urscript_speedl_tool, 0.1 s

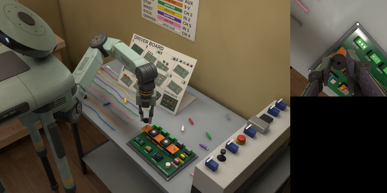R 1 886 928, 0 100 0, 100 0 -6, 24. Base. Camera 995, 0 63 77, 100 0 0

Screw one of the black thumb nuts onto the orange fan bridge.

speedl(in_tool([-0.006, 0.004, 0.018, -0.02, 0.03, -0.05]), a=5)
rq_move(225)
set_base([0.000, 0.000, 0.00])
